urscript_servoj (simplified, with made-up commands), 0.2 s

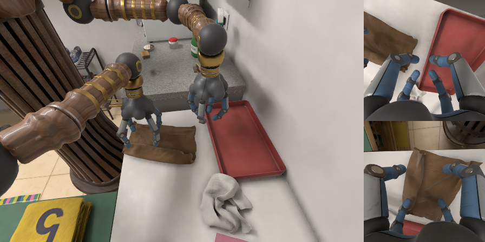R joints 33 87 -99 127 78 -98 26, 516 -103 876, 8 -23 -97, 37 91 -19, 129, tips 0 -74 179, 74 0 179, 0 74 179, -74 0 179. L joints 23 86 -85 86 85 -92 -33, 747 23 943, 2 -4 -100, 9 99 -3, 44, tips 0 32 179, 32 0 179, 0 -32 179, -32 0 179. Torso joints 252. Base. Camera 834 -444 1419, -26 62 -74, 94 33 -5
right: servoj([0.5767, 1.5196, -1.7341, 2.2102, 1.3636, -1.7105, 0.4475])
right: rq_move(86)
right: set_thumb([0.000, -0.074, 0.179])
right: set_index([0.074, 0.000, 0.179])
right: set_middle([0.000, 0.074, 0.179])
right: set_ring([-0.074, 0.000, 0.179])
left: servoj([0.4031, 1.5005, -1.4893, 1.4941, 1.4916, -1.6036, -0.5795])
left: rq_move(198)
left: set_thumb([0.000, 0.032, 0.179])
left: set_index([0.032, 0.000, 0.179])
left: set_middle([0.000, -0.032, 0.179])
left: set_ring([-0.032, 0.000, 0.179])
set_torso([0.252])
set_base([0.000, 0.000, 0.0000])

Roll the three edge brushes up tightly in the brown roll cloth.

right: servoj([0.5757, 1.5288, -1.7399, 2.1804, 1.3523, -1.7157, 0.4245])
right: set_index([0.075, 0.000, 0.179])
right: set_middle([0.000, 0.075, 0.179])
right: set_ring([-0.075, 0.000, 0.179])
left: servoj([0.3702, 1.5196, -1.4875, 1.4445, 1.5020, -1.6218, -0.5521])
left: rq_move(197)
left: set_index([0.031, 0.000, 0.179])
left: set_middle([0.000, -0.031, 0.179])
left: set_ring([-0.031, 0.000, 0.179])
set_base([0.000, 0.000, -0.0004])
